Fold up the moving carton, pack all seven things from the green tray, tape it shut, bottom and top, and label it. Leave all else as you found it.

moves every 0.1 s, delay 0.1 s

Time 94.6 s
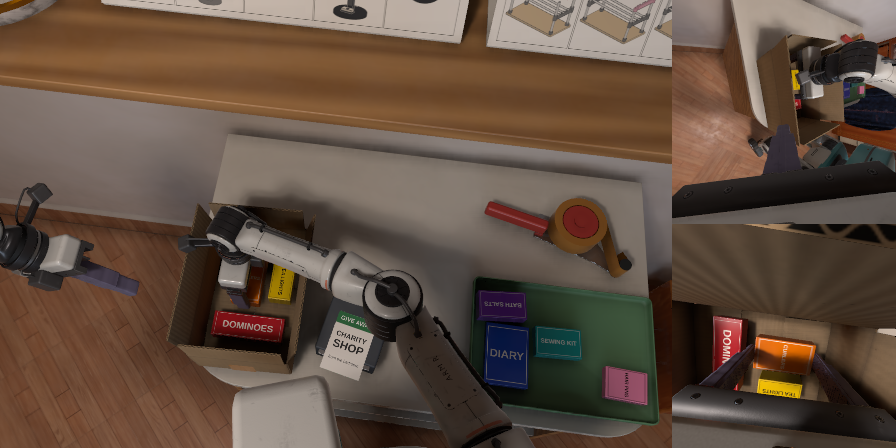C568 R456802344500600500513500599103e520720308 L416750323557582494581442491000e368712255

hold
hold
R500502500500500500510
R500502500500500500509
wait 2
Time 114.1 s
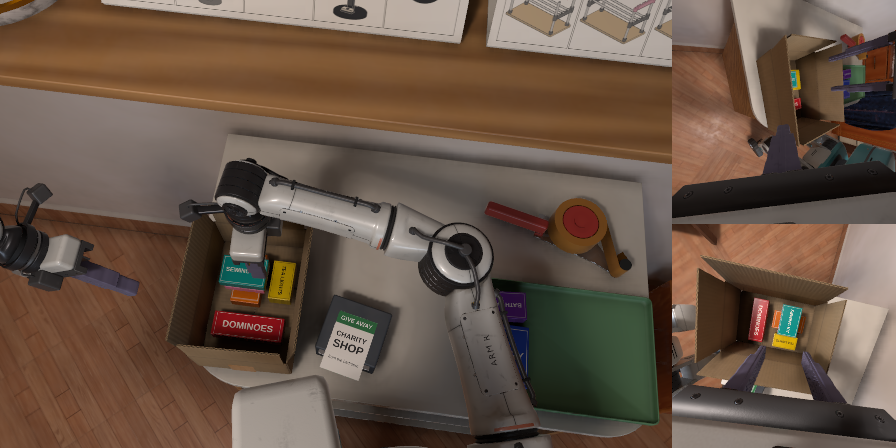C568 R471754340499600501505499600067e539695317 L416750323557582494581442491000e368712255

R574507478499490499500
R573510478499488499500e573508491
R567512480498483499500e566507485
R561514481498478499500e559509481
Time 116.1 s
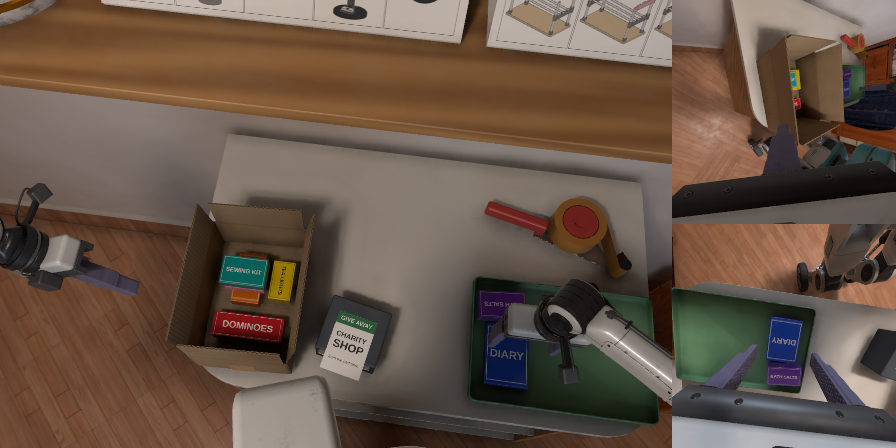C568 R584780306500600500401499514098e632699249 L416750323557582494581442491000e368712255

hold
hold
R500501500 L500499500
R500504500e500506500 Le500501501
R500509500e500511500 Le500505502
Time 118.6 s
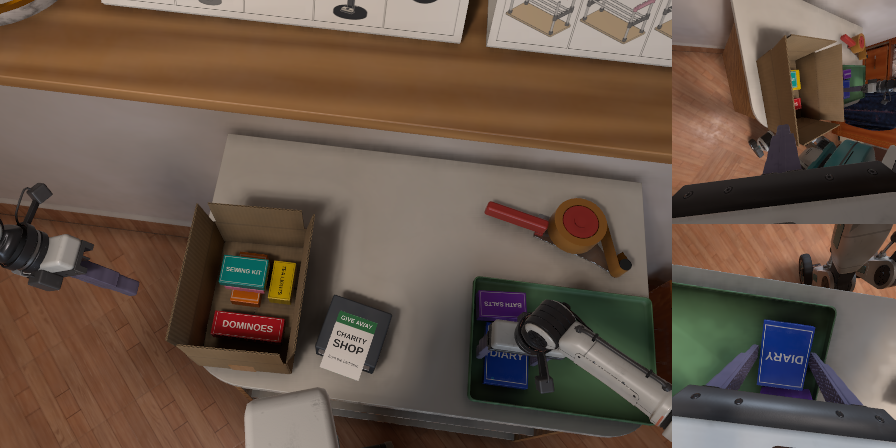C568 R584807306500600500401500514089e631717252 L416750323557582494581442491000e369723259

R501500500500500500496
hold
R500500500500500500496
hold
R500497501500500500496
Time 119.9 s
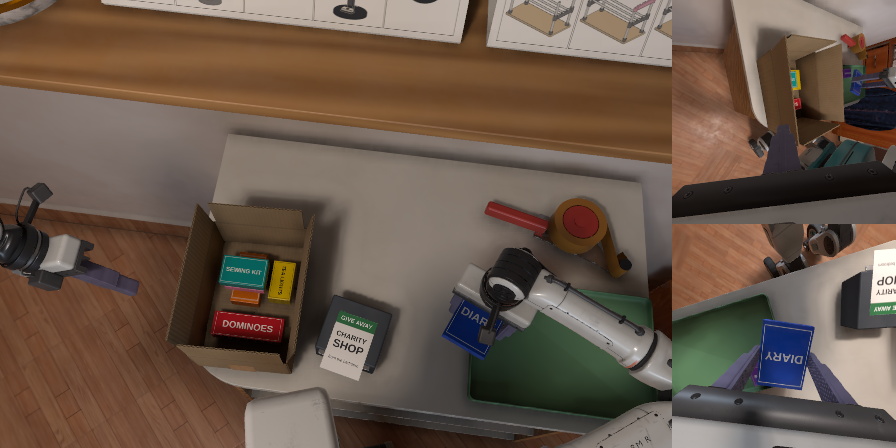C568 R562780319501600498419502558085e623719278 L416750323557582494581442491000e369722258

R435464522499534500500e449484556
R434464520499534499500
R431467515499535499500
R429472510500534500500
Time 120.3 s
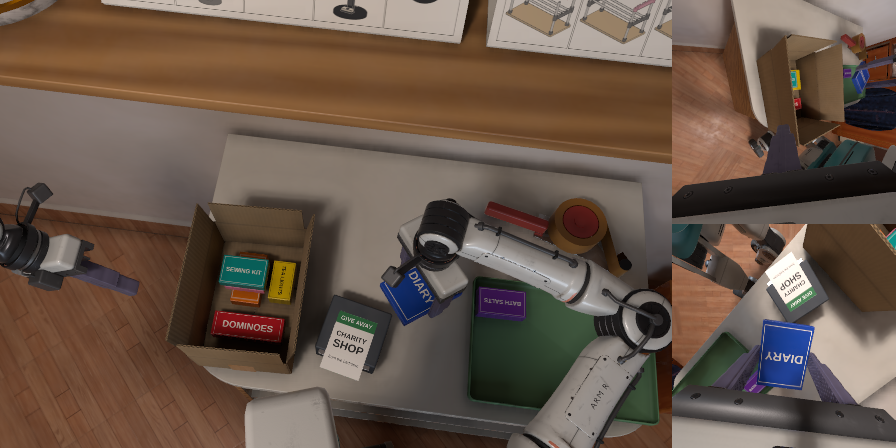C568 R534764329501600495458505591085e601712303 L416750323557582494581442491000e369723259

R426478503500524500500
R425484496500514500500e435483519
R424490490501510501500e434484512
R424494485501509501500e433490506
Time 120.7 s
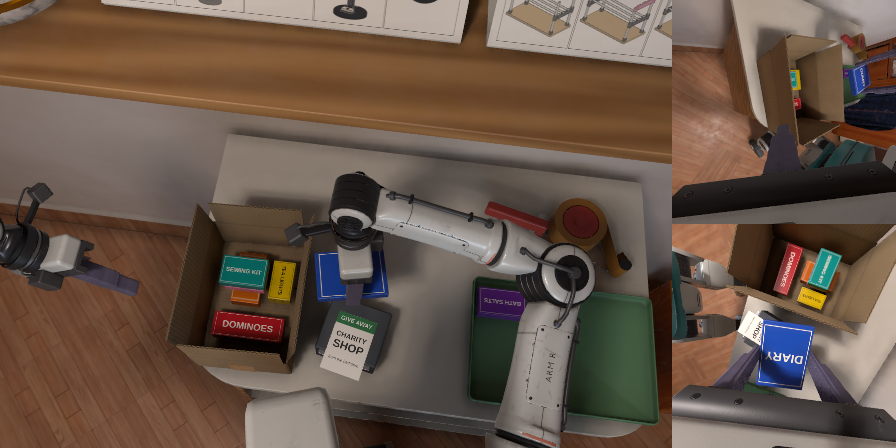C568 R502754330501600493494507600085e572704316 L416750323557582494581443491000e369723258

R425500482500508501500e432493500
R427507482500508501500e436496494
R440526484501507501500
R456546489501505501500
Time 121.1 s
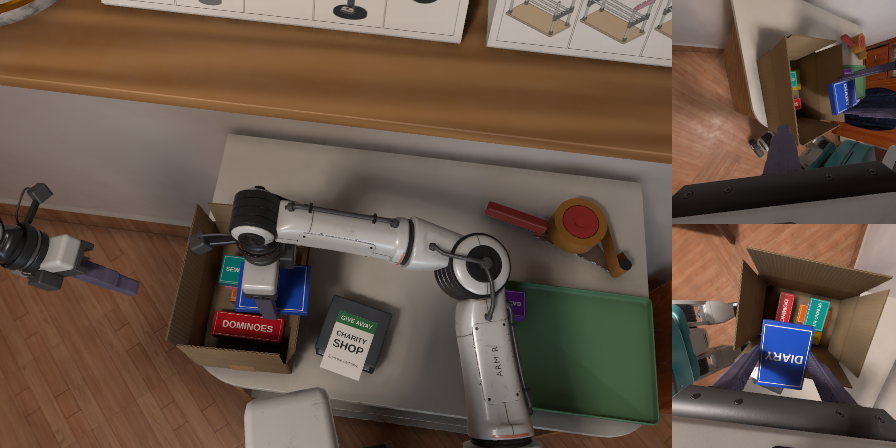C568 R470753323500600493508507599085e542700316 L416750323557582494581442491000e369723259

R476560495
R492567499
R500570500e504536504
R501566500e502531501
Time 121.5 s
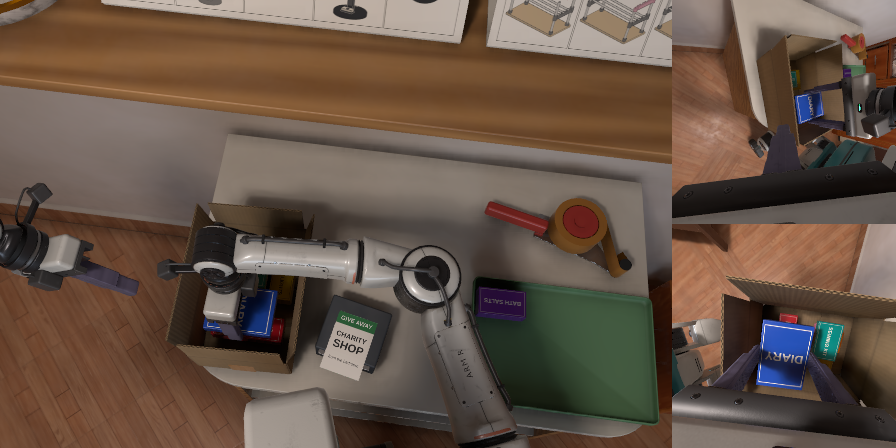C568 R457777320500600494512506599085e532713315 L416750323557582494581442491000e369723259

R500546500
R500524500
R501510501
R501505500
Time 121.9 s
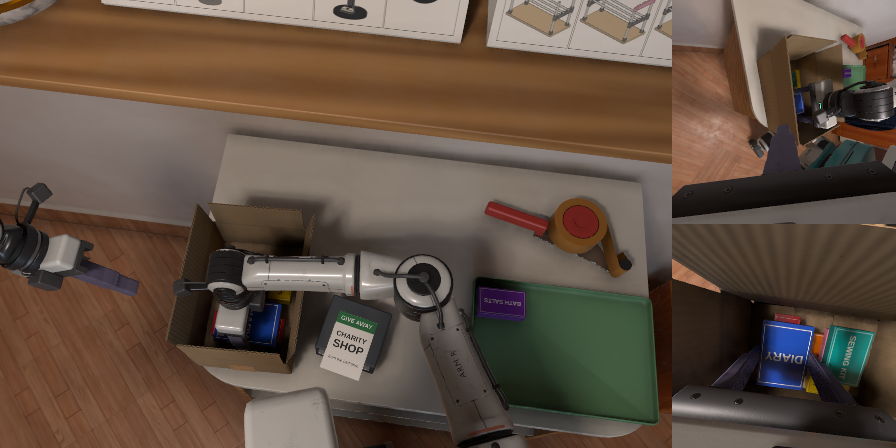C568 R457798320499600494512506599085e532723315 L416750323557582494581442491000e369723258

hold
hold
R500501500499500500510
R500501500499500500508
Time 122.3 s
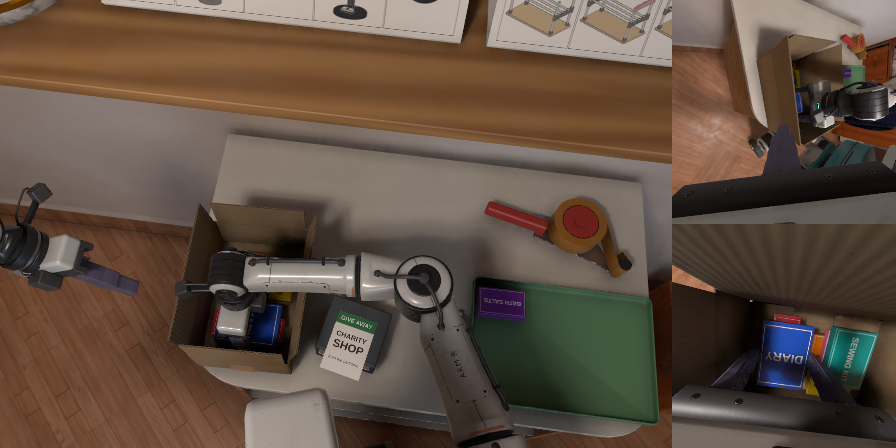C568 R458799320499600494512506599085e532723315 L416750323557582494581442491000e369723258

hold
hold
R500483500
R500452500
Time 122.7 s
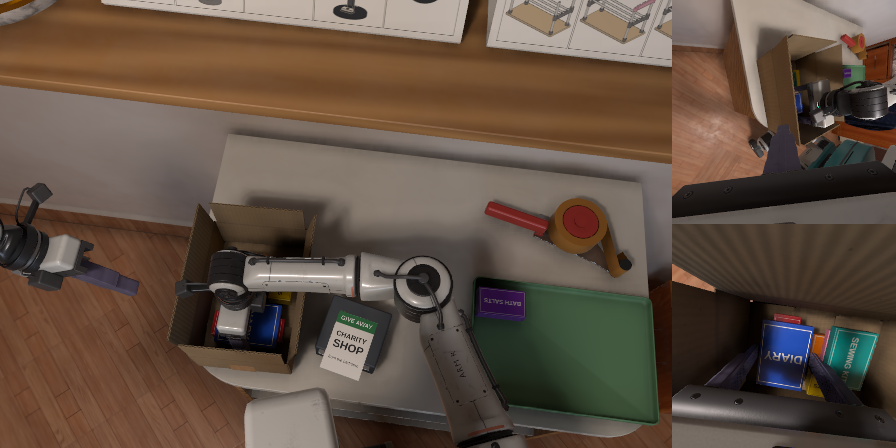C568 R458798320499600494512507599093e532724315 L416750323557582494581442491000e369723258

R500429500e502461500
R501423500
R513429501
R532439502
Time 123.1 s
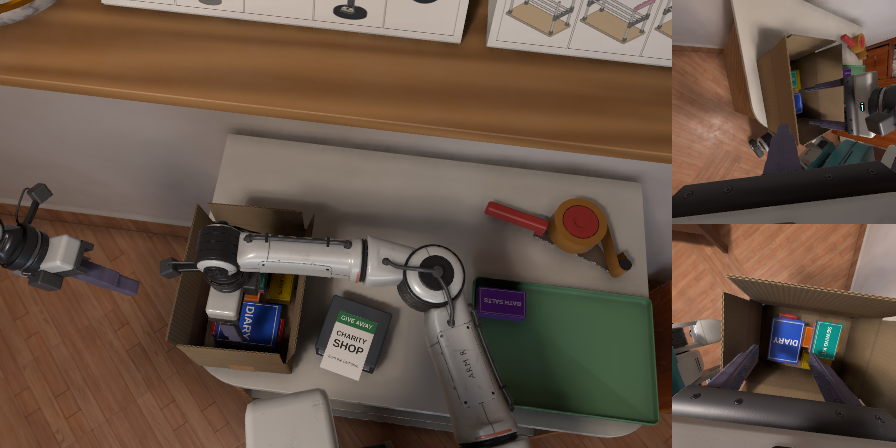C568 R458768320499600494512506599093e533710315 L416750323557582494581442491000e369723259

R552458504500500500496e547479506
R567481506500499500500e564491506
R575499507
R577508506
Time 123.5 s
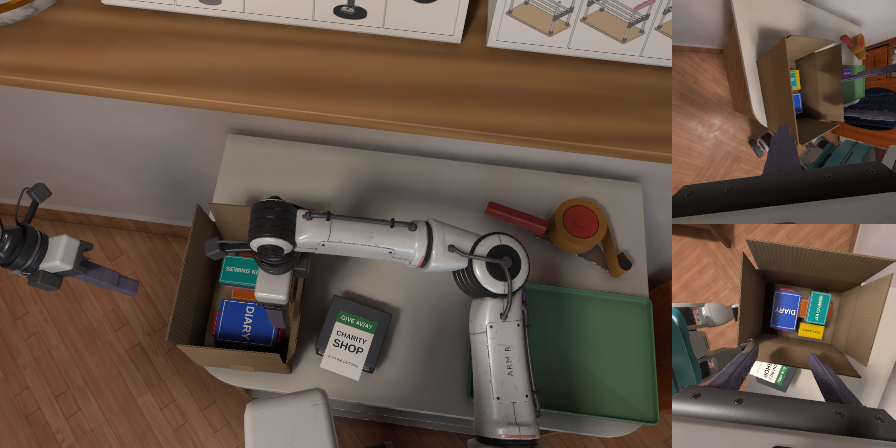C568 R482754322498600495511505599093e552701317 L416750323557582494581442491000e369723259

R577513506500500498500
R576518506500499498496e570513481
R575521506500499499500
R574525506501499499496
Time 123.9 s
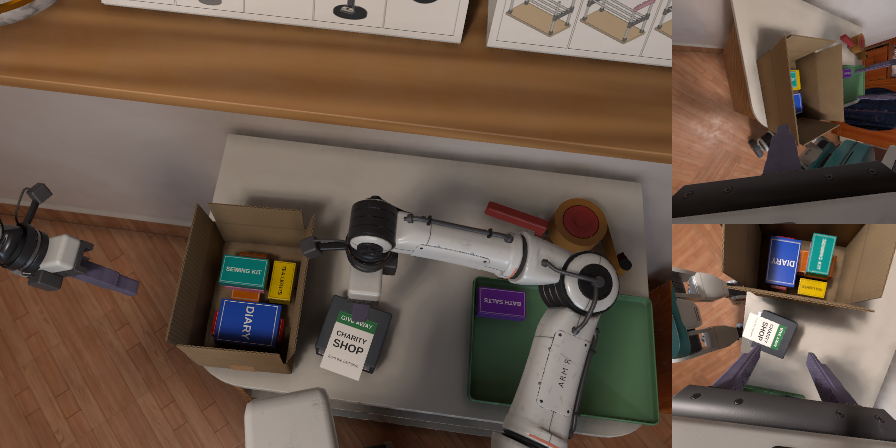C568 R515759325498600496510504599085e584706312 L416750323557582494581442491000e369723258

R573528506501499499500
R572529506501498499496
R571530506
R570530506501499499496
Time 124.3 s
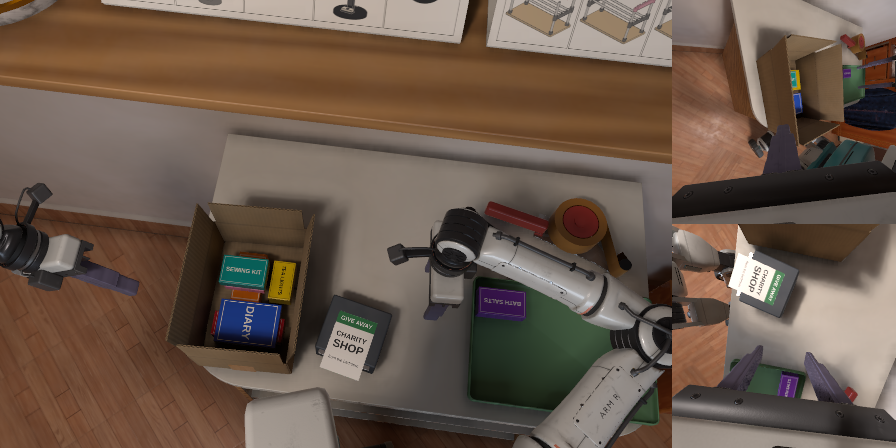C568 R547771327498600497508503600077e610715296 L416750323557582494581442491000e369723258

R570530506501499499500
R570530506502498499496
R558535505
R536543503
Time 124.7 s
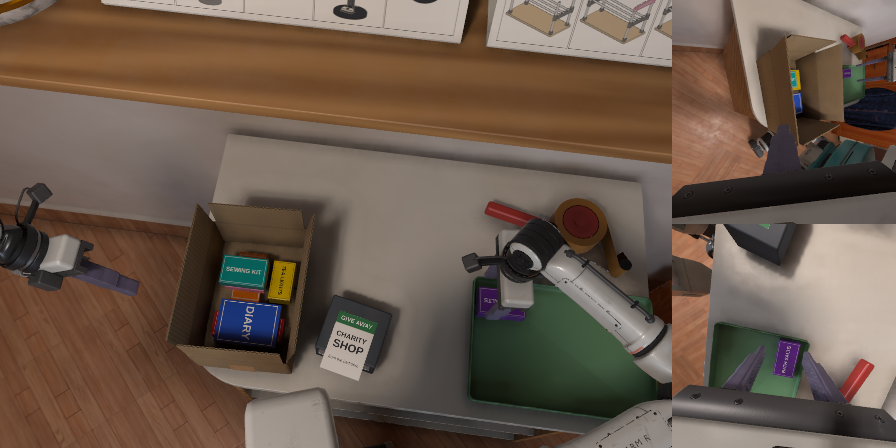C568 R577784330499600499506501600069e625719275 L416750323557582494581442491000e369723258

R516539502
R506522501
R501507500501500499500
R500501500
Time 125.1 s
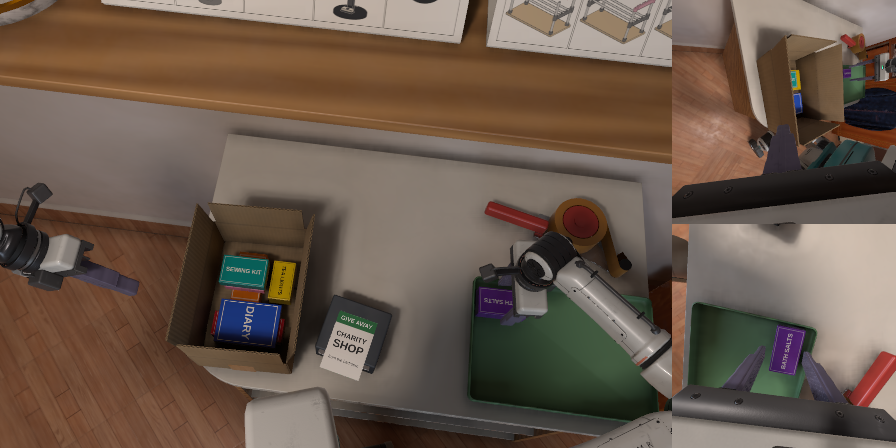C568 R584798330499600499506501600069e627720270 L416750323557582494581442491000e369723258

hold
hold
R499500500
R499503500
R499508501
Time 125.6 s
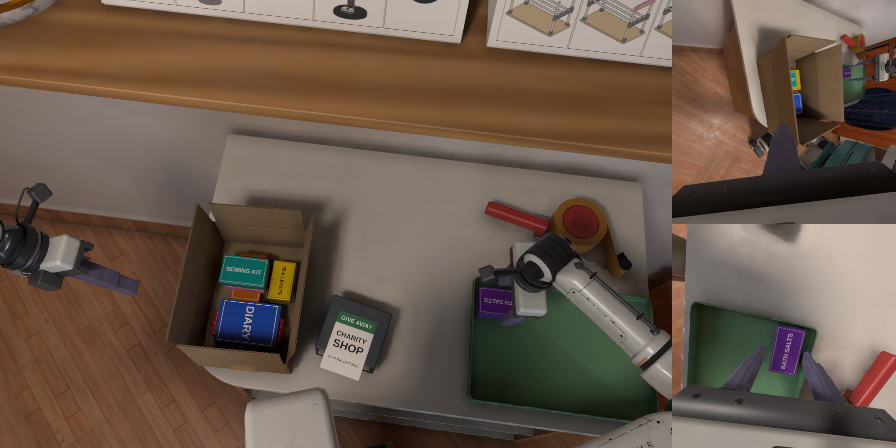C568 R584798330500600500506500600069e627721269 L416750323557582494581442491000e369723258

R500515501
R500522500
R500520499500500500496e500499503
hold
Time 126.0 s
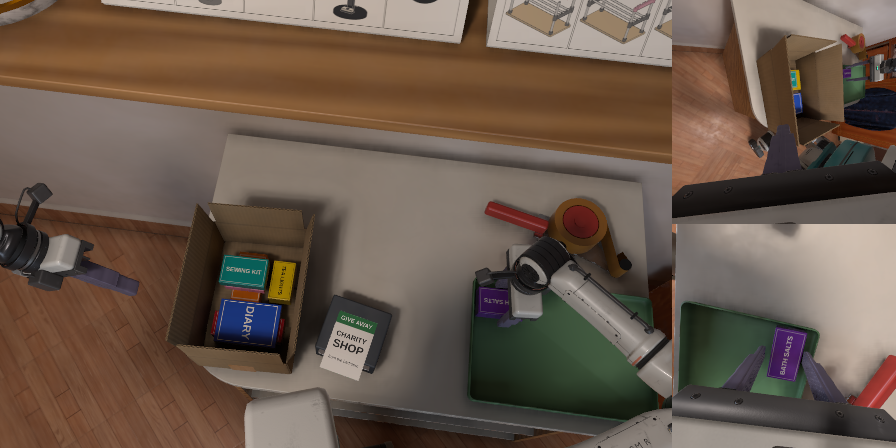C568 R584804331500600500506500600069e626722271 L416750323557582494581442491000e369723258

R500501501
hold
R500500500500500500496
hold
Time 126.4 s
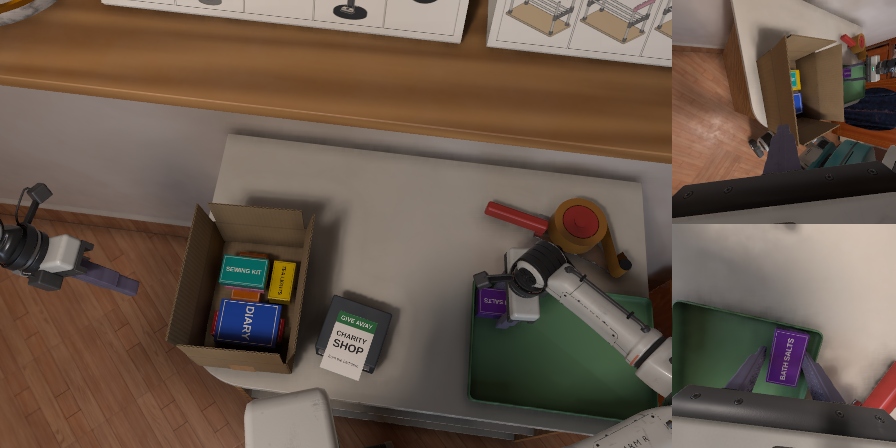C568 R584807330500600500506500600065e626721271 L416750323557582494581442491000e369723258

R500500500500500500496
hold
R500500500500500500496
hold
R500500500500500500496
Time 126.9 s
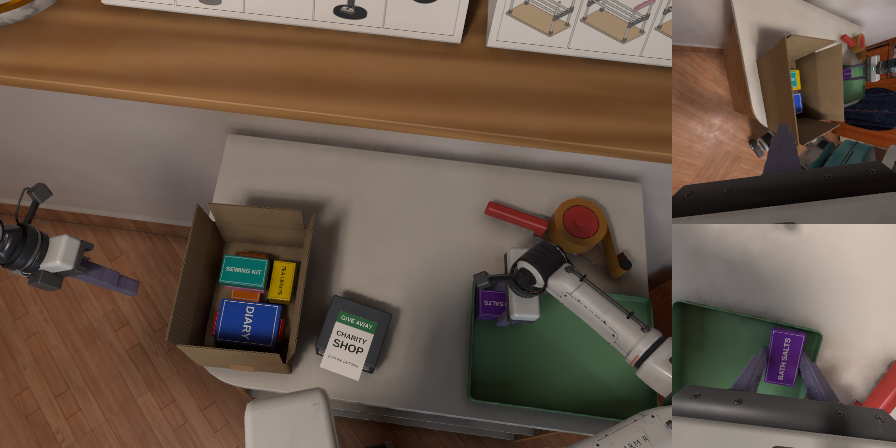C568 R584807331500600500506500600055e626721271 L416750323557582494581442491000e369723258

hold
R498489502
R494469506
R479456508
R458455506500501500500
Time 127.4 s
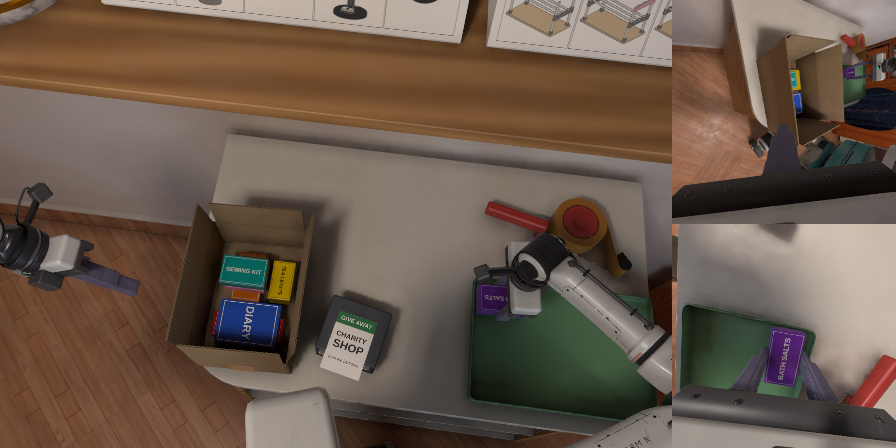C568 R582798332500600500506500600055e626720272 L416750323557582494581442491000e369723258

R443459504
R438461503500501500500
R437462503e469489543 Le500501500
R438463503500501501500e465486541
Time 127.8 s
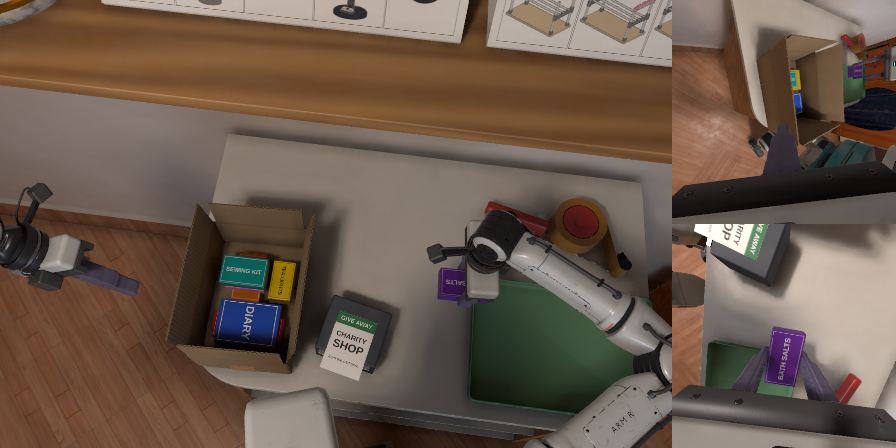C568 R557780334500600500508500600055e618718286 L416750323557582494581442491000e369723258

R438463502e459485540
R437464502500501500500e454484538
R436466501500501500500e449480534
R435470498500501501500
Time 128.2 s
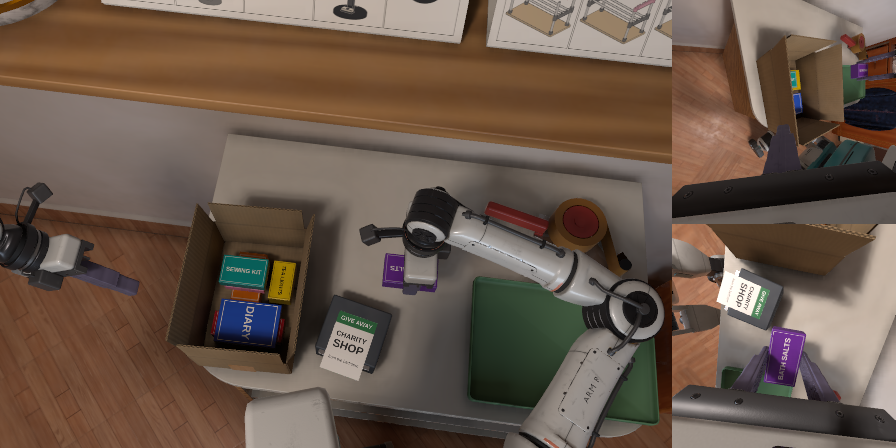C568 R530764335501600500509500600055e600712304 L416750323557582494581442491000e369723259

R433474495500501501500
R431478492
R430484489
R430490485e437485507
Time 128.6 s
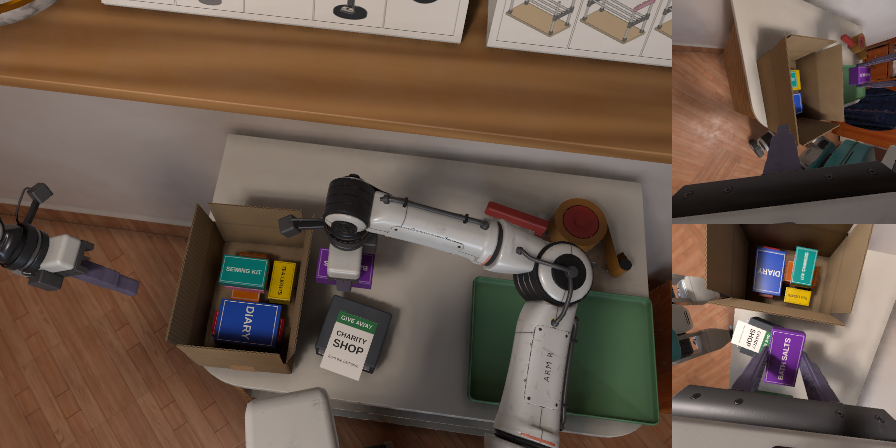C568 R500753333500600499510501599055e574704315 L416750323557582494581442491000e369723259

R430495483501501501500
R430499482501501501500
R437512483
R449532487
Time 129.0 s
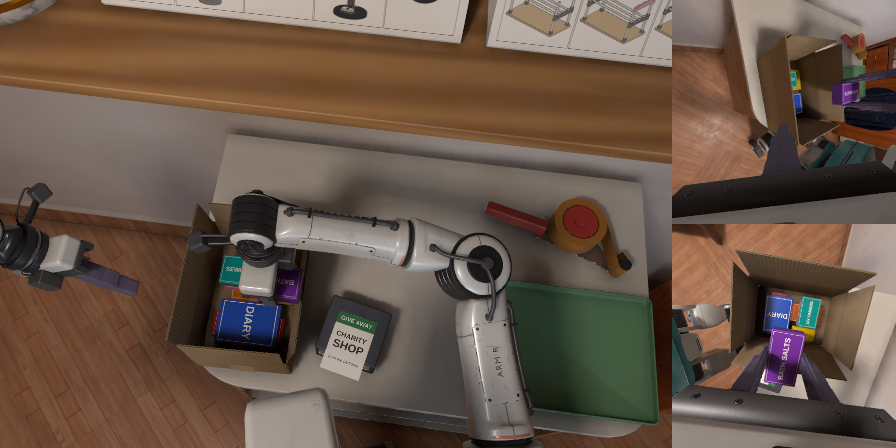C568 R470752325501600500511500599055e546700316 L416750323557582494581442491000e369723259

R466549492e473523498
R484559497e490529502
R496564500e501532504
R500566501e503533503
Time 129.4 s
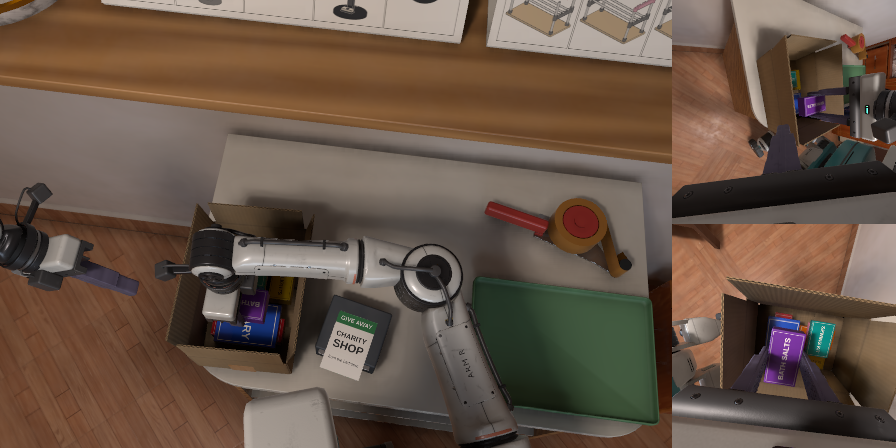C568 R457774322500600500511500599055e532708315 L416750323557582494581442491000e369722258

R501553501e500528501
R501532500e501517500
R501515500e499508500
R500507500e499502500
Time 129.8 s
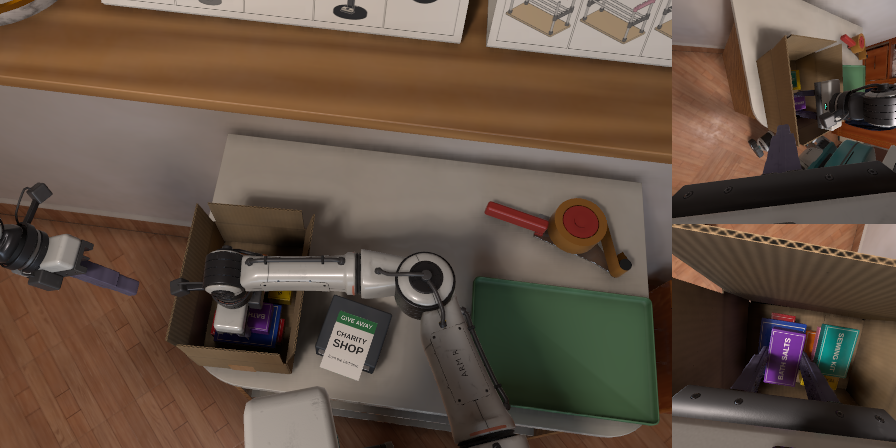C568 R457793322500600500511500599055e532720315 L416749323557582494581442491000e369722258

R500503500
R500502500
R500502500500500500506
hold
hold
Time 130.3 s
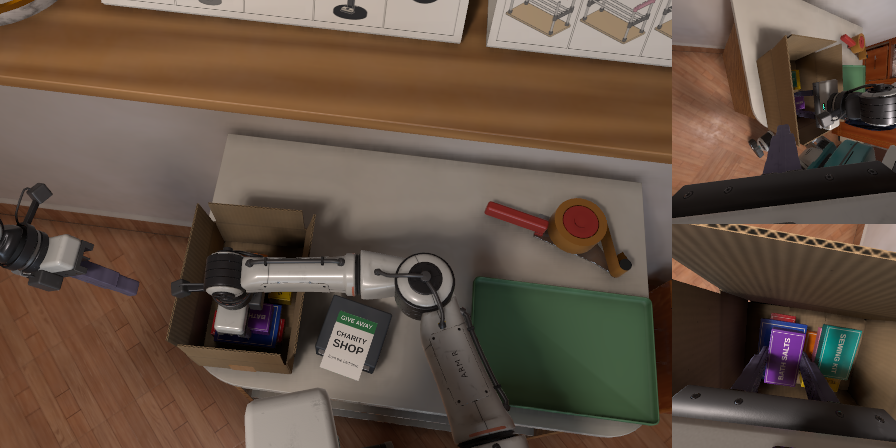C568 R457794322500600500512500599055e532720315 L416750323557582494581442491000e369723259

hold
hold
hold
R501502500500500500510
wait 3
R500501500
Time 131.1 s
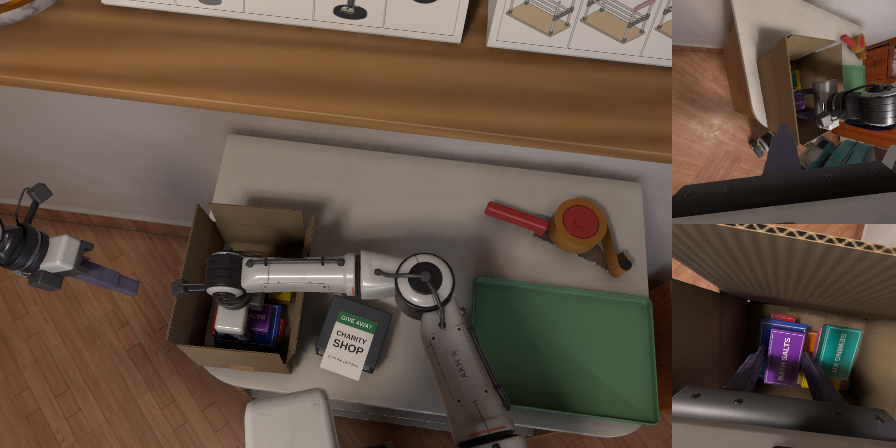C568 R458795322500600500512500599064e532720315 L416750323557582494581442491000e369723259

hold
R500487500 L507501494501500502500
R500463501 L520502483501500504500
R501446502500500500540 L529502474502499504500
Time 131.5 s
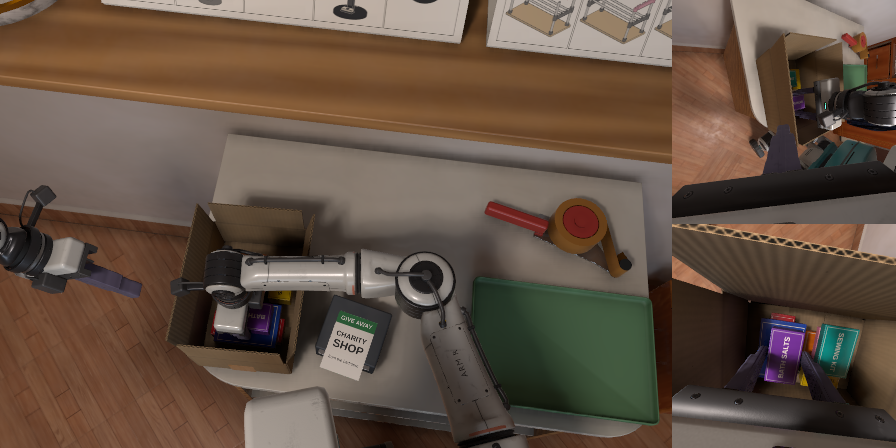C568 R458791322500600500512500599064e532720316 L418750322556583494582444491000e369723258

R501442504500500500540 L531503472503499504500
R501444508500500500540e498471497 L531503472502499504500
R503446511500500500540e499468495 L531503473502499505500
R509456522500500504540e511479500 L531502473502499505500
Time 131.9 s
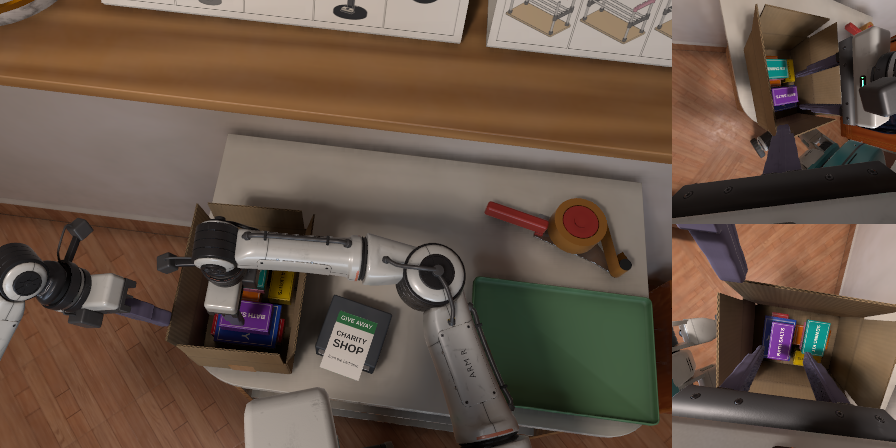C568 R458766325499600500512500599083e533708315 L432751310550587498586451490000e365724251

R516473540501500512534e533496508 L531502473502499504500
R521490554502500518500e550509511 L531505474502499504500
R524501558502500519500 L529509475501500504500
R519513547502500515500 L521516482501500503500
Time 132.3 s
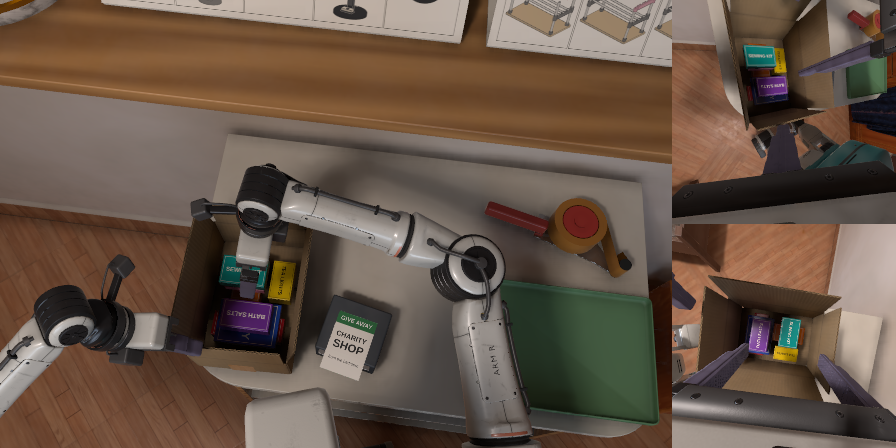C568 R465756343480598502512501599128e545704317 L445753298543590502590458490000e365723250

R511528526502500509500 L511525492
R503529505 L503525502
R499515491 L501513512
R499503487 L502504520
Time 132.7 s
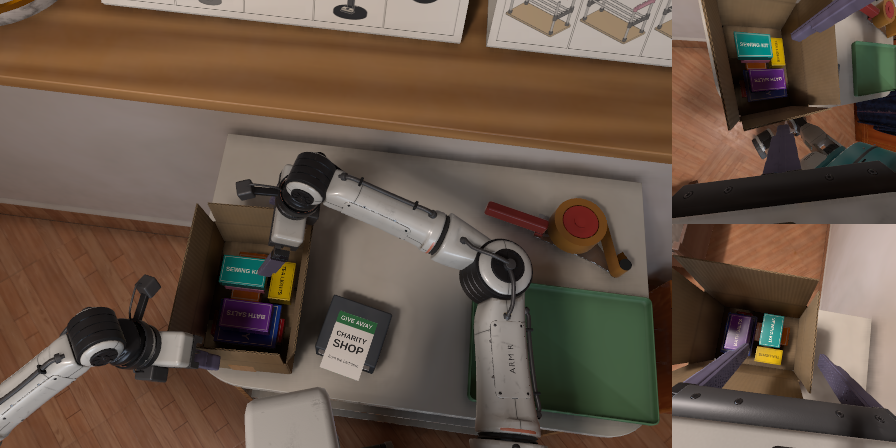C568 R470765352469595503511500599128e557714319 L449762296541591503591459490000e365726250

R499500487 L502504526
R499501488 L502508530
R499502488 L502515531
R499503487 L502521529e508506512
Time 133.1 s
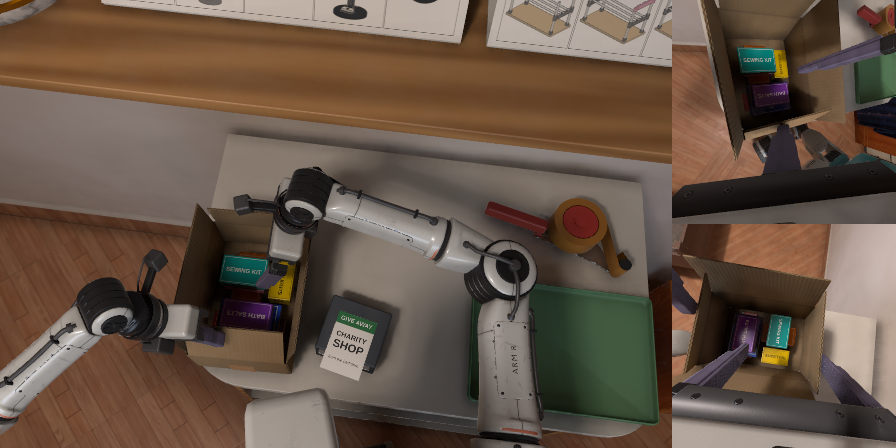C568 R469765346469595504512499599128e559714319 L450765307541591502591459490000e369728257

R499505486 L502526524
R498507484 L501527518
R498510481e503503500 L501526512
R498515480e503505500 L500520508
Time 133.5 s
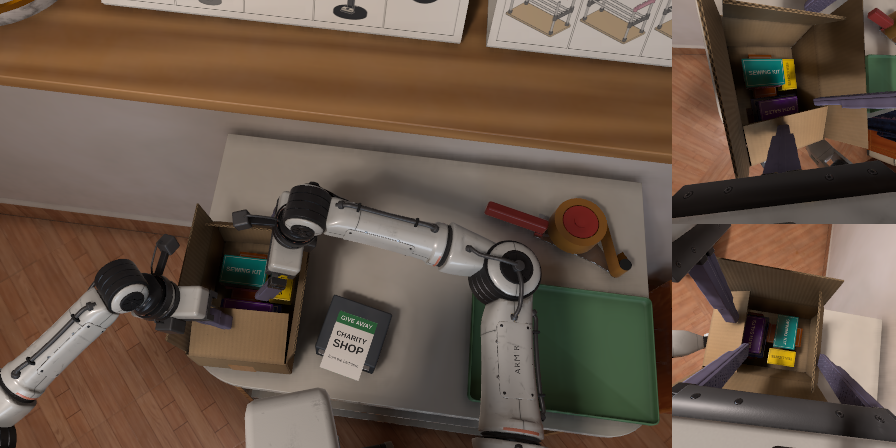C568 R469767341469595505512498599128e561715318 L451776316541591502591459490000e372731261

R498520480e503508500 L500512504
R498524483e504511499
R498525487e501511500 L499502501
R499523491
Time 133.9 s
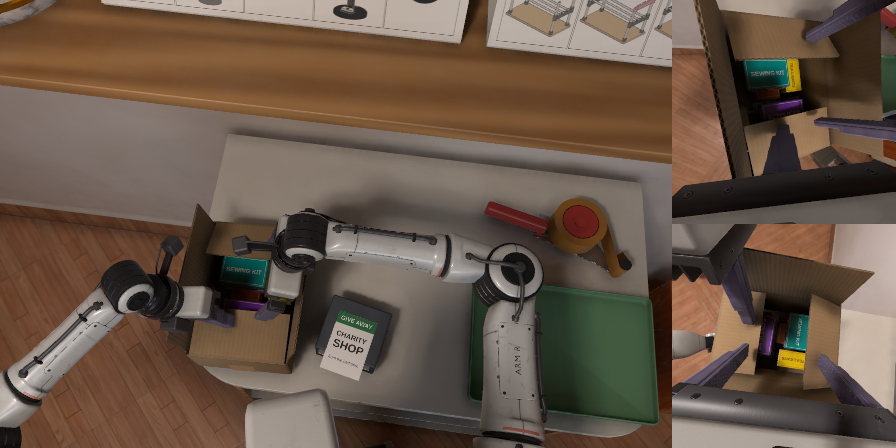C568 R468775334469595505512498599128e562717318 L451780317541591503591459490000e373734262

R499518495
R499513497
R499509498
L497487498500500499500
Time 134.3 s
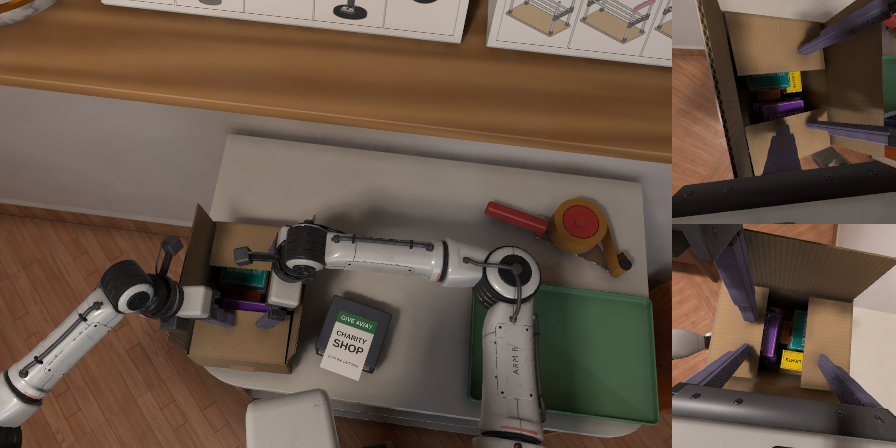C568 R468781332469595505512499599128e563721318 L451780317541591503591459490000e373734262

L490464495499500498500
L479452499498501495500
L467455509496502491500e494483494
R499504499 L462463519494503490500
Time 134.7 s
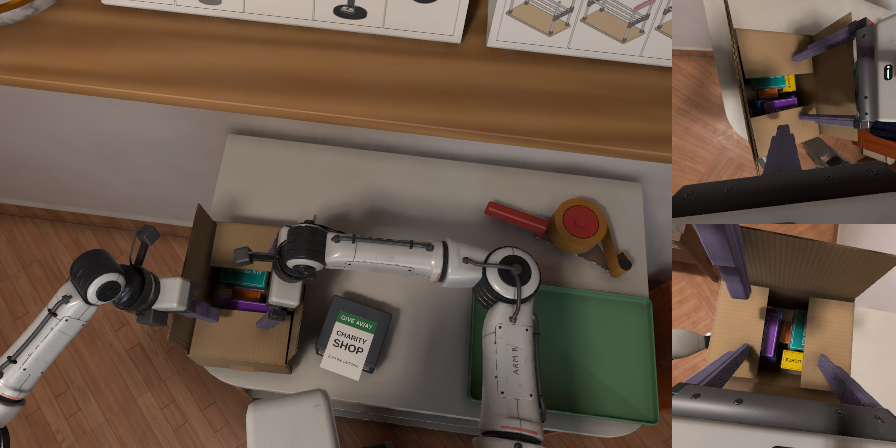C568 R468781332470595504512499599128e563721318 L445765317546589501588454490000e371730260

L464470526495503490500
L474483531496502493500
L486499535
L496507530
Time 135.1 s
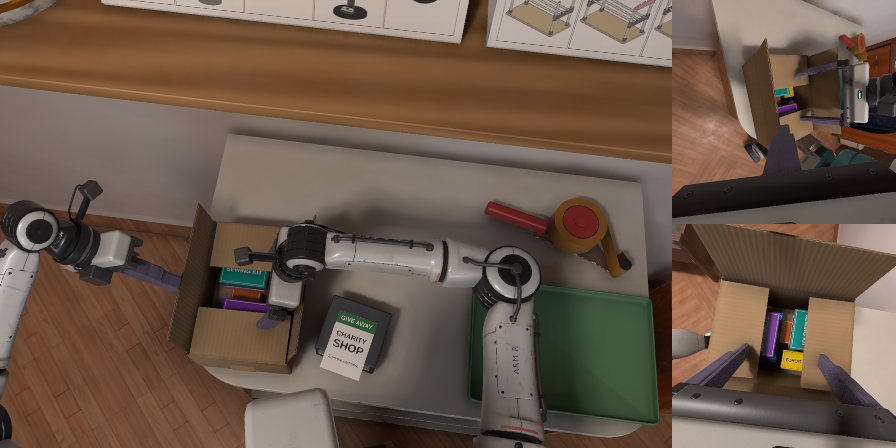C568 R468781332470595504512499599128e563721318 L431755329557582493581442491000e373726264

L499507518
hold
L500501502
hold
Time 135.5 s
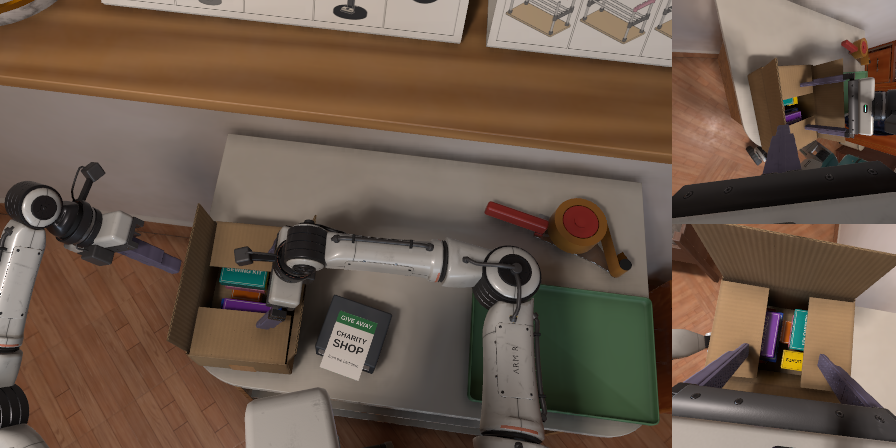C568 R468781332470595504512499599128e563721318 L431757335557582493582443491000e378725270

hold
hold
L504504500500500502500
L511508500501500504500
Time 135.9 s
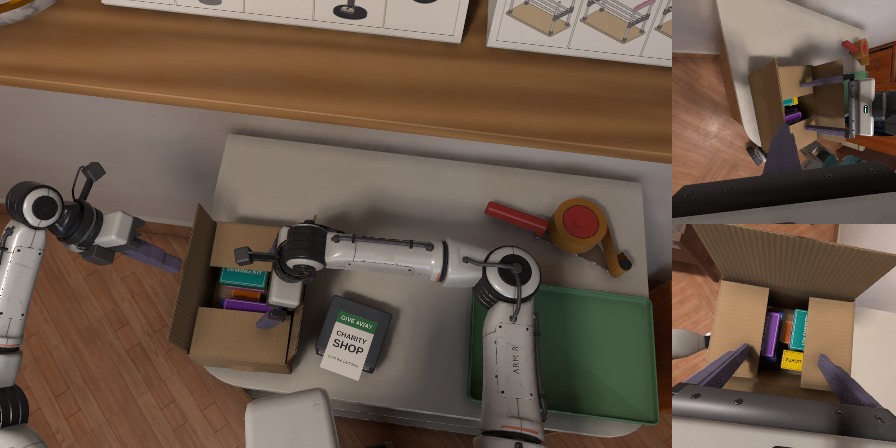C568 R468781332470595504512499599128e563721318 L431757335556583493582444491000e378725270

L519507499501500508500
L524504497501499511500
L528506497500497508500
L530510497500495502500
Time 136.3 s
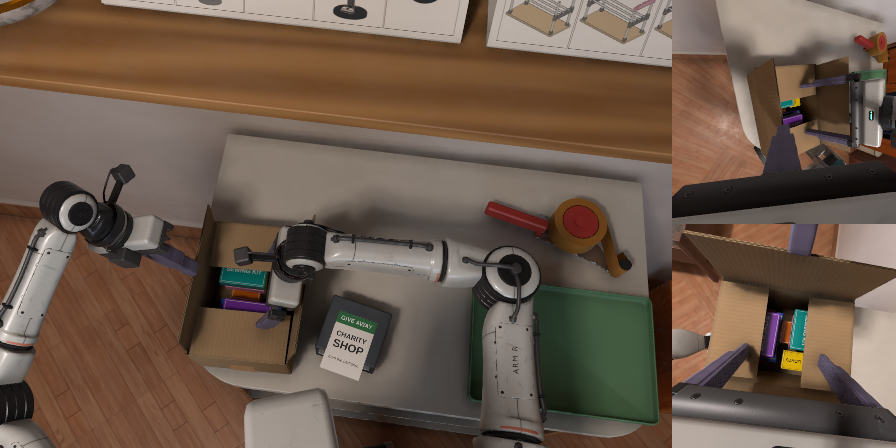C568 R468781332469595504512499599128e563721318 L439758335546589495588454491000e380724273

R499503499499500500500 L528515497500492500500e500504500
L526518497499490500500e499507498
L523522498499490500500e500511498
L521525498500491498500e499515496
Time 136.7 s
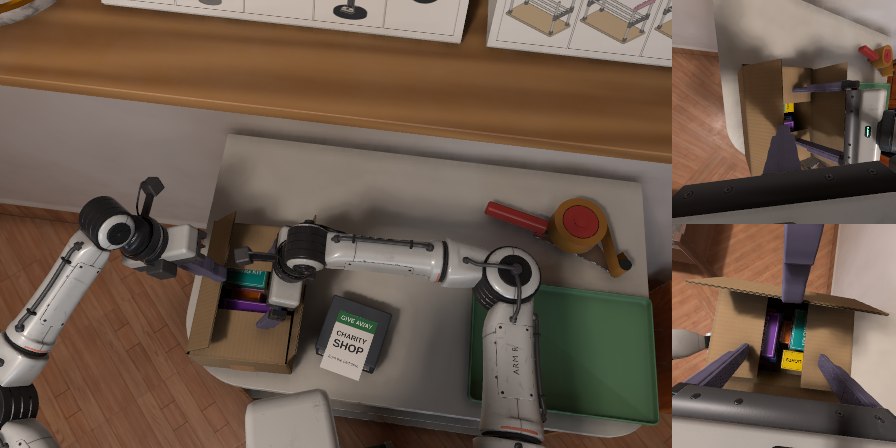C568 R468781332469595504512499599128e563721318 L451763333545589501589455502000e381725273

L514527498500494491500e492520487
R500500499499500501500 L508526499501497483500
R504479499500500503500 L502525500501499479500
R511456498500500507500 L498523500502500478500
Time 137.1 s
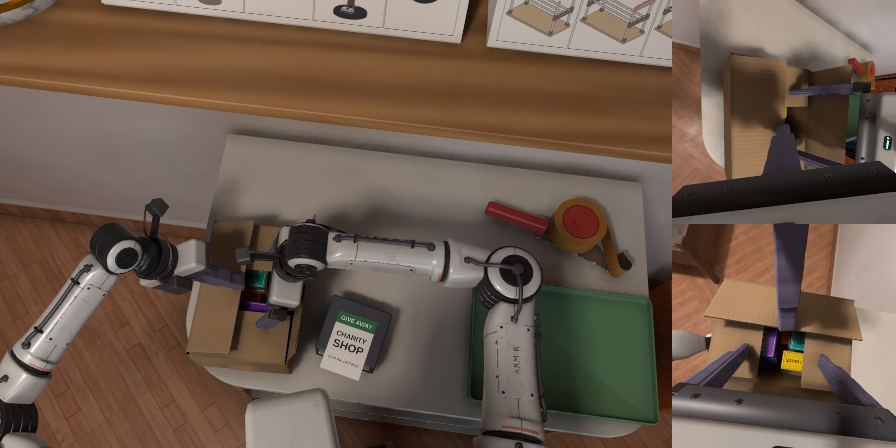C568 R468780332468595504512500599128e563721318 L457773333560580506580440507000e378734268

R520443499501500513500 L495519500502500479500
R529444498501500517500 L494515501502499480500
R541460496501500513500 L494512501501500482500
R548482495500500506500e553501476 L494509501501500484500
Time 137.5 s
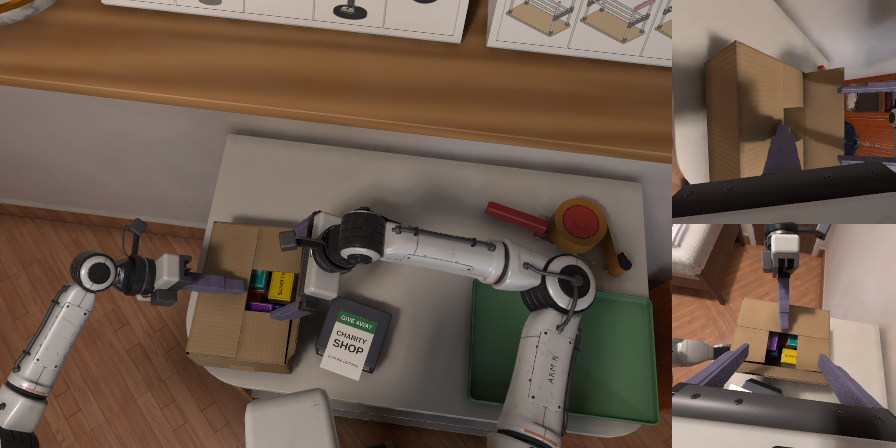C568 R479757331450586506512500599128e580717314 L456779333582556508556417505000e375746258

R536509497500500502500e538506480 L494509501501499488500e501510494
R517527499 L493509502501499492500e501509493
R497521501 Le502507496
R482506503
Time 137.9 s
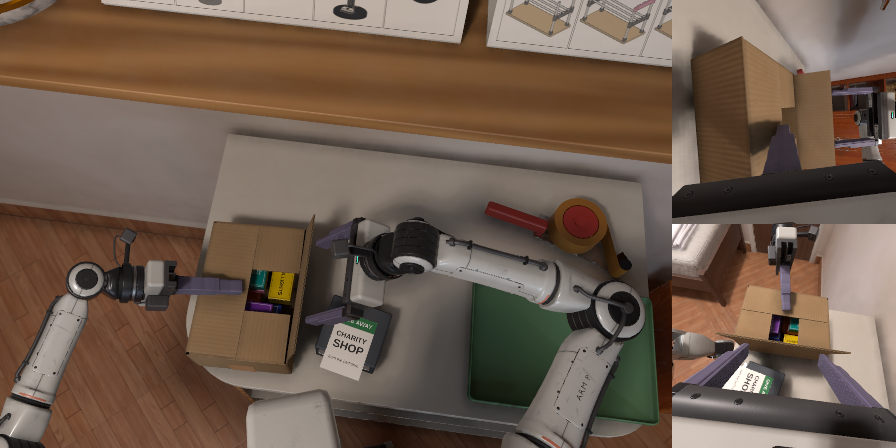C568 R491761329447585507512500599128e597720306 L456779333592539508539408503000e376752254

R470501504
R464504505
R461511505
R463519505
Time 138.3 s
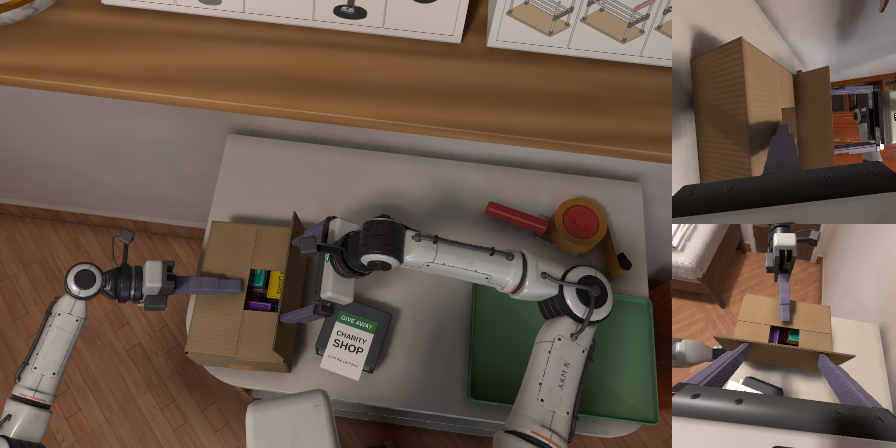C568 R478762331448585506512500599128e587721311 L455779333592539508539408503000e376753254

R469526504
R478531503
R488530502
R496526501e497508500
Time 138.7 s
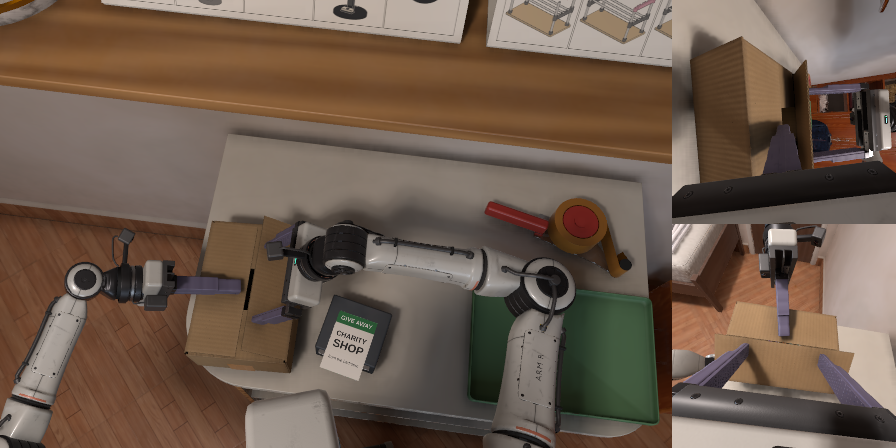C568 R466772332447584506512500599128e576725315 L455779333592539508539408503000e376753254

R501522501
R502519501
R503515501
R503511501
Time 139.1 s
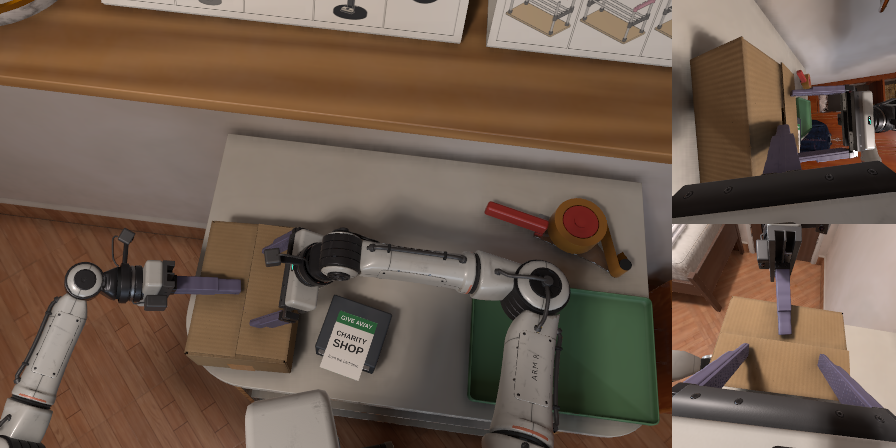C568 R465778332446584507512500599128e575728315 L455779333592539508539408503000e376753254

R503508501
hold
hold
L495500498499499499500
L497491495500499496500
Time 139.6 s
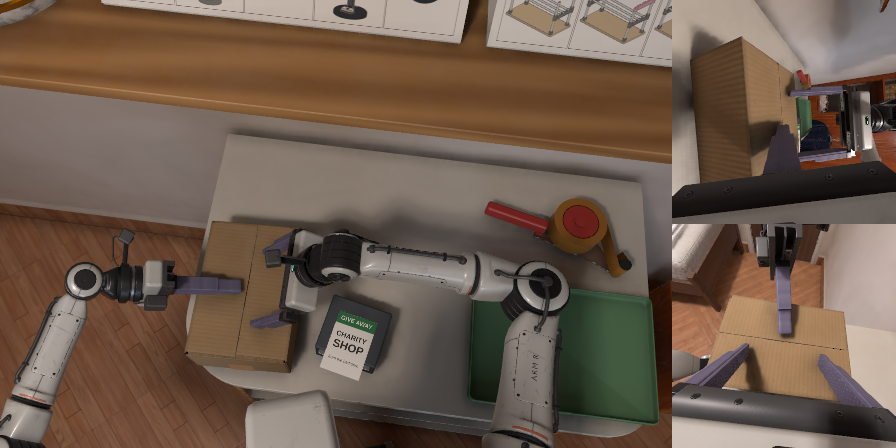C568 R465779332446584507512500599128e575729315 L455779333592539509539408503000e376753254

L511491494500500494500
L526497495500500493500
L522505497500500495500
R504504502499501499500 L509510499
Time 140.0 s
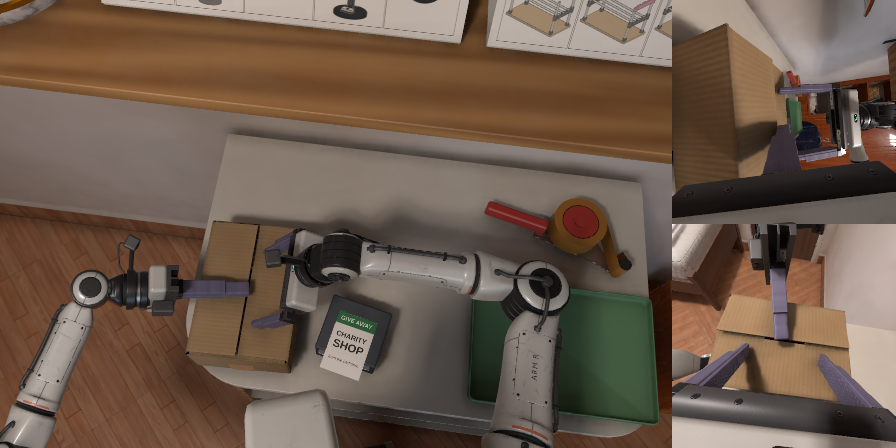C568 R466779332447584506512500599128e575728315 L461776331595530510530405503000e377756252

R517492505497508497500 L501513500
R535480509494517495500 L500513501
R550482515490528494500
R560494521487536492460e529484490
